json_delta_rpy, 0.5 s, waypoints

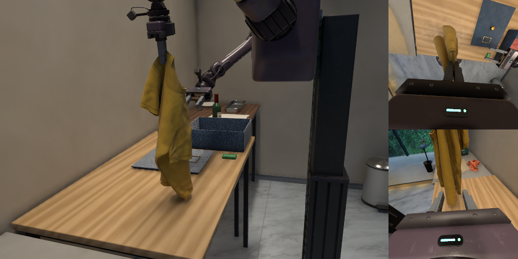R 408 -129 1098, 7 94 -33, 100 -7 0, 45. L 419 99 1293, -1 -10 -99, 7 -99 10, 3. Base. Camera 17 1010 1333, 31 -91 -27, -95 -31 -4

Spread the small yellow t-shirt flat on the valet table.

{"right": {"position": {"x": 1.5, "y": 9.2, "z": 4.0}, "rotation": {"roll": -1.2, "pitch": 0.1, "yaw": 0.4}}, "left": {"position": {"x": 0.7, "y": -2.4, "z": 0.3}, "rotation": {"roll": 0.8, "pitch": -1.7, "yaw": -16.0}, "grip": 0.00}, "base": {"forward": 0.0, "left": -0.1, "turn_left": 0.0}}
